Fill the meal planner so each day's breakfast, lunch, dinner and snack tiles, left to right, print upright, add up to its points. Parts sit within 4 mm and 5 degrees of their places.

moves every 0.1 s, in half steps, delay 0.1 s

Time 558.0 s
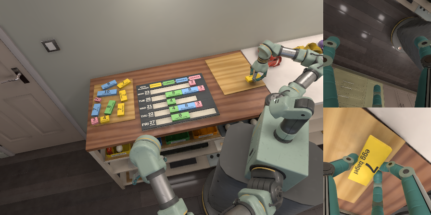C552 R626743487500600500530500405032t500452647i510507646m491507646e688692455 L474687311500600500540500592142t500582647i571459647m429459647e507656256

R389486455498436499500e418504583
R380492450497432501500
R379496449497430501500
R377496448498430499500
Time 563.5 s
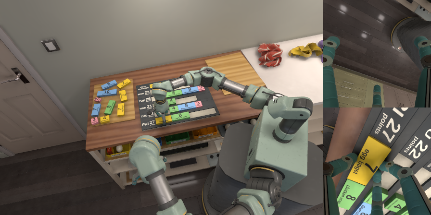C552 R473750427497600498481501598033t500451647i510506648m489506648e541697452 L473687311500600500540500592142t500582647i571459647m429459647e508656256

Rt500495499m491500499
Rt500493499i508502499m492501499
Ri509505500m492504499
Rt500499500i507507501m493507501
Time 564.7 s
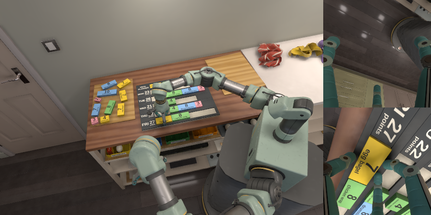C552 R474750427498600498481501598045t500447646i517511648m486511649e541697452 L473687311500600500540500592142t500582647i571459647m429459647e508656256

R503496499m495498498
R503486499m490499499
R506474501m490499499
R510464504m490501500
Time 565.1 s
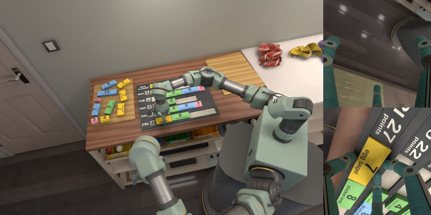C552 R474750427498600498481501598043t500447647i517511648m487508647e541696452 L473687311500600500540500592142t500582647i571459647m429459647e508656256

R520460513m493504501
R537458523m501504501
R560454539t500499500i501500499m505502500e542480550
R584450554501500498500e561480565
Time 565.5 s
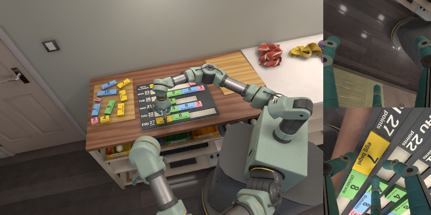C552 R476743429497600498481501598050t500447647i517511648m476510647e544692455 L473687310500600500540500592142t500582647i571459647m429459647e508656256

R601444565
R609442567
R612444569
R614450570
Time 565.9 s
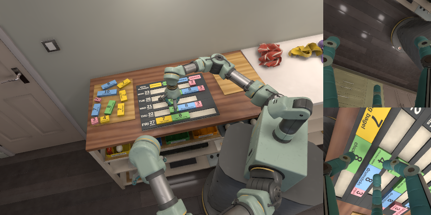C552 R494733440498600499481501598048t500446647i518511647m481510647e558687469 L473687311500600500540500592142t500582647i571459647m429459647e508656256

R614452570500500496500
R612456569
R611458568
R610464570501500498500
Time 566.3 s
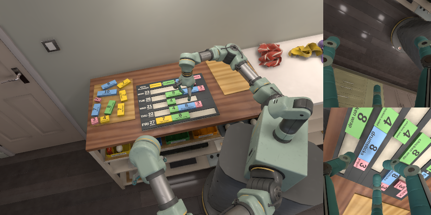C552 R515725453499600499481501598048t500446647i518511647m481510647e579682481 L474687311500600500540500592142t500582647i571459647m429459647e508656256

R606468565e597498529
R594474558e583500521
R572480544501500498500
R548488529
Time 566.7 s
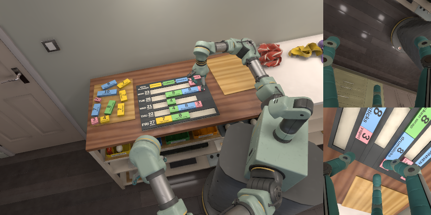C552 R534719466499600499481500598048t500446647i518511647m481510647e599681487 L474687311500600500540500592142t500582647i571459647m429459647e508656256

R528492515
hold
hold
hold
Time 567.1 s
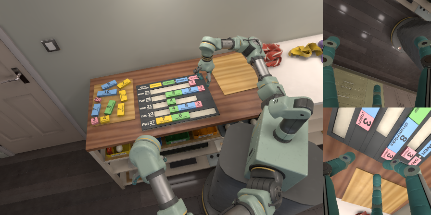C552 R541717470500600500481500598048t500446647i518511647m481510647e606680488 L474687311500600500540500592142t500582647i571459647m429459647e508656256

Lt500498499i499501499m501501499
Lt500496501i491505503m509505503
Lt500495501i483510505m517510505
Lt500493502i483510505m517510505
Lt500495501i483510504m517510504
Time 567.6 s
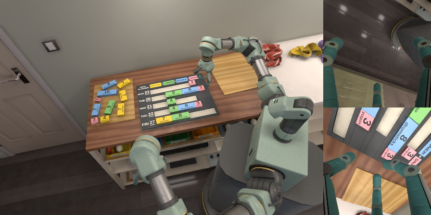C552 R541717470500600500481500598048t500446647i518511647m481510647e606680488 L474687311500600500540500592135t500579647i564463649m436463649e508656256

Lt500495501i483510502m517510502
Lt500496500i483510501m517510501
Lt500495500i483510500m517510500
Lt500494500i483510498m517510498
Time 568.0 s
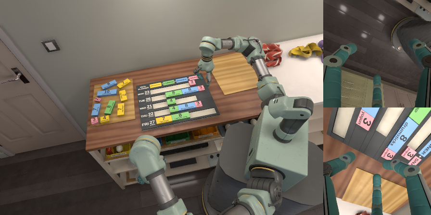C552 R541717470500600500481500598048t500446647i518511647m481510647e606680488 L474687311500600500540500592098t500572648i543475653m457475653e508656256

Lt500493499i484509497m516509497
Lt500491499i488507497m512507497
Lt500490499i491505497m509505497
Lt500491499i494503497m506503497
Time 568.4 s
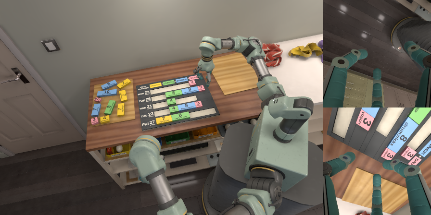C552 R541717470500600500481500598048t500446647i518511647m481510647e606680488 L474687311500600500540500592067t500564648i526485651m474485651e508656256

Li496502497m504502497
hold
L504496498
hold
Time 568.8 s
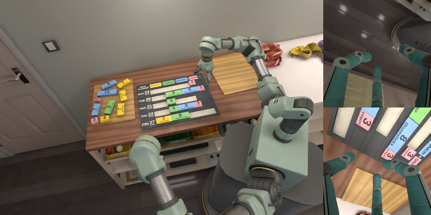C552 R541717470500600500481500598048t500446647i518511647m481510647e606680488 L474687311500600500540500592048t500554647i518490647m482490647e508656256

L504496498
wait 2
B500501499
B501503494
B501507488
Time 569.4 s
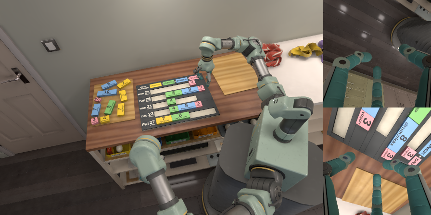C552 R541717470500600500481500598048t500446647i518511647m481510647e606680488 L474686311500600500540500592048t500554647i518490646m482490646e508656256

B502512481
B503516474
B504519468
B504523462
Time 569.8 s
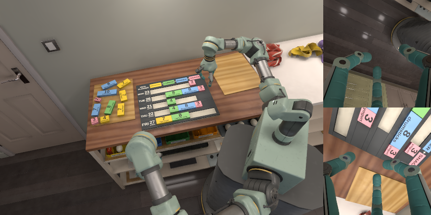C552 R545717470500600500486500599048t500446647i518511647m481510647e611680484 L470686314500600500545500589048t500554647i518490646m482490646e500656257

B505526456
L502498497 B506529450
B507532445
B507535440
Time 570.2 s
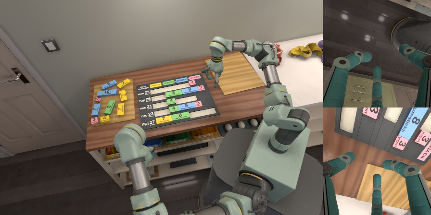C552 R555717467500600500499500600048t500446647i518511647m481510647e622680473 L460686323500600500556500583048t500554647i518490646m482490646e483656262

B508538436
B509541432
B510543427
B510545424
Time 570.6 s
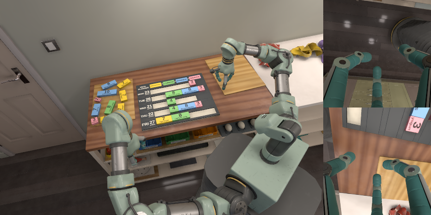C552 R569717461500600500518500598048t500446647i518511647m481510647e635680454 L448686337500600500571500571048t500554647i518490646m482490646e460656273

B511546421
B512548419
B512549417
B512550416
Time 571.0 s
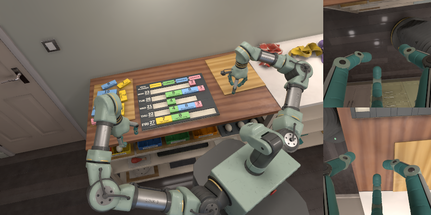C552 R584717450500600500541500591048t500446647i518511647m481510647e647680428 L438686358500600500585500552048t500554647i518490646m482490646e434656294

B512550414
B512550414
B512550414
B512550415
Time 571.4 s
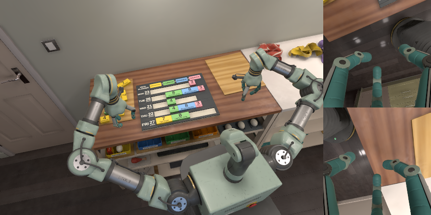C552 R597717435500600500563500578048t500446647i518511647m481510647e652680397 L432686383500600500596500529048t500554647i518490646m482490646e412656322

B512549416
B511548418
B511547420
B511546422
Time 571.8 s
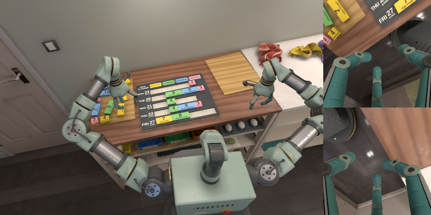C552 R605717417500600500580500560048t500446647i518511647m481510647e650680367 L433687408500600500600500504048t500554647i518490646m482490646e398656354

B510544425
B509541429
B509539434
B508537438
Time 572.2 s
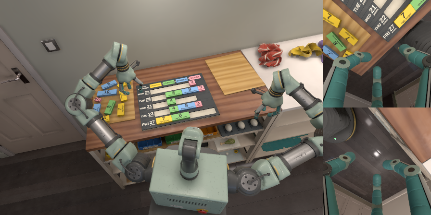C552 R609717400500600500592500540048t500446647i518511647m481510647e641680340 L439687430500600500598500481048t500554647i518490646m482490646e393656384

B507534442
B506531447
B506528453
B505524459
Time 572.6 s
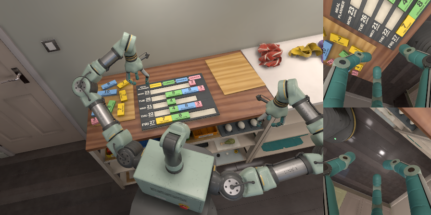C552 R609717386500600500597500524048t500446647i518511647m481510647e630680322 L447687445500600500593500464048t500554647i518490646m482490646e394656409

B504521465
B503517471
B502513478
B502509484
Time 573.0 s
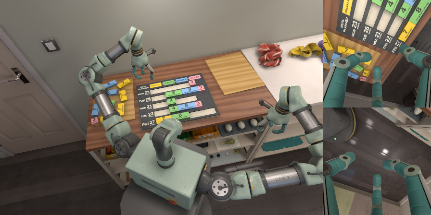C552 R608717378500600500599500514048t500446647i518511647m481510647e622680312 L452687453500600500589500455048t500554647i518490646m482490646e396656423

B501506491
hold
hold
hold
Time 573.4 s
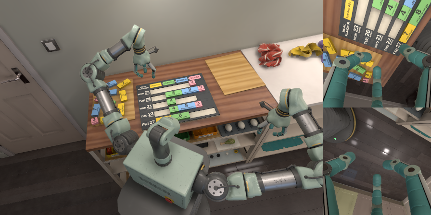C552 R607717375500600500600500510048t500446647i518511647m481510647e619680309 L455687457500600500588500452048t500554647i518490646m482490646e397656428

hold
hold
hold
L492500498500494500500
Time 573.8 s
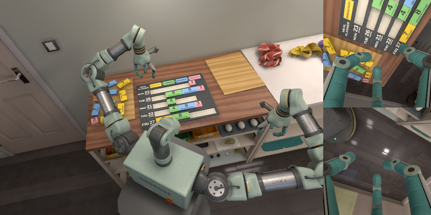C552 R608717375500600500600500510048t500446647i518511647m481510647e619680309 L455686456500600500588500452048t500554647i518490646m482490646e397656428

L486502496500486500500
L474508496500472500500
L463512496500458500500
L449518495500442500500
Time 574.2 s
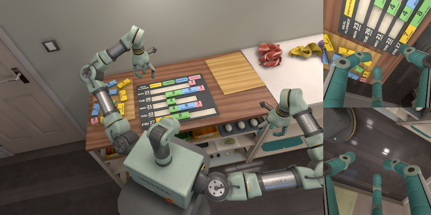C552 R608717375500600500600500510048t500446647i518511647m481510647e619680309 L453687456500600500591500459048t500554647i518490646m482490646e395657427

L440520494500432500500e455526486
L436526493500428500500e451530484
L436530493500426500500e451534484
L436534493500426500500
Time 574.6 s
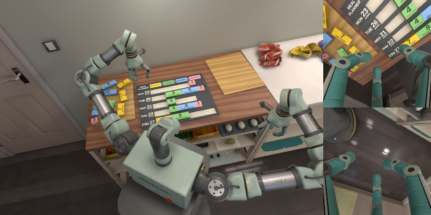C552 R607717375500600500600500510048t500446647i518511647m481510647e619680309 L443691455500600500600500500048t500554647i518490646m482490646e386662425

L437536496500426500500
L437540496500426500500e455542482
L436542493500426500500e456544480
L436544493500426500500e457546478
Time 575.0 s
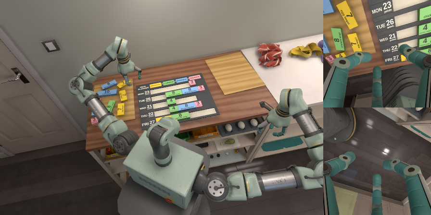C552 R607717375500600500600500510048t500446647i518511647m481510647e619680309 L431699455501600500588500547048t500554647i518490646m482490646e377670421

L436546493500424500500
L438548495499424502500
L438548495499426502500
L438548495499426502500
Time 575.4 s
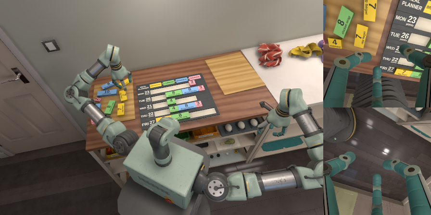C552 R607717375500600500600500510048t500446647i518511647m481510647e619680309 L419708454501600500555500583048t500554647i518490646m482490646e368680416

L436548493502426501500
L436548493502426501500
L439546493500430500500
L452536494500444500500
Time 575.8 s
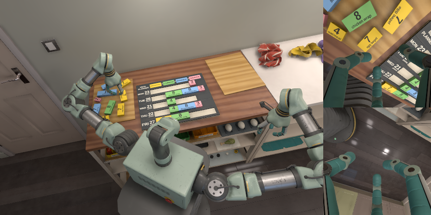C552 R607717375500600500600500510048t500446647i518511647m481510647e619680309 L407718453500600500510500600048t500554647i518490646m482490646e361692411

L467524496499460502500
L476516497499470502500
L477514495500474500500
L475514494500474500500
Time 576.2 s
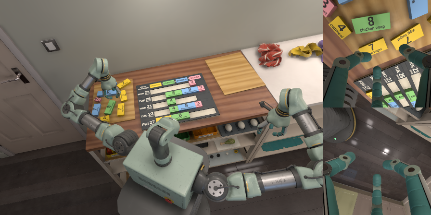C552 R607717375500600500600500510048t500446647i518511647m481510647e619680309 L399724453500600500479500598048t500554647i518490646m482490646e358699407

L466520493500464500500
Re500500504 L453528492499448502500e483516471
L441536492500434500500e476518462
L436538493500426500500e477516458
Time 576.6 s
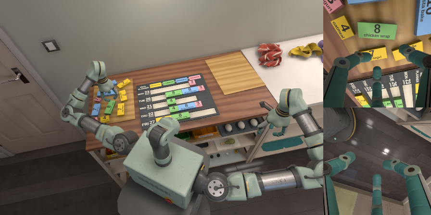C552 R607717375500600500600500510048t500446647i518511647m481510647e619680309 L393728453500600500456500590048t500554647i518490646m482490646e356703403

L436538493502424501500e478516456
L438536495501426503500e482512461
L438536495499426502500e484506464
L438536495500426500500e484500462
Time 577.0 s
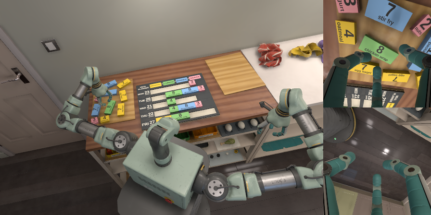C552 R607717375500600500600500510048t500446647i518511647m481510647e619680309 L383735452500600500423500564048t500554647i518490646m482490646e351706395

L440534494500430500500e488502467
L448528494502438501500e488498469
L461522495502452501500e491496476
L474516496500466500500
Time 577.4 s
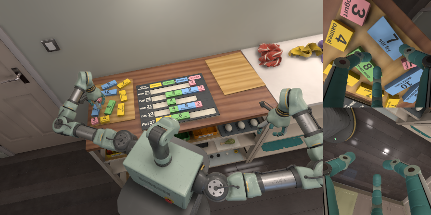C552 R607717375500600500600500510048t500446647i518511647m481510647e619680309 L370743451500600500402500517048t500554647i518490646m482490646e349706388

L486508496500480500500
hold
hold
hold
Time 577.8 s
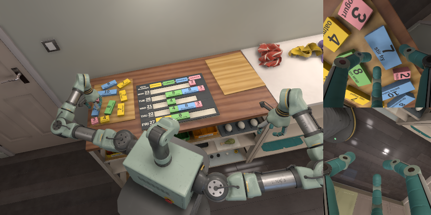C552 R607717375500600500600500510048t500446647i518511647m481510647e619680309 L366746451500600500400500501048t500554647i518490646m482490646e348706385

hold
hold
hold
L503496499
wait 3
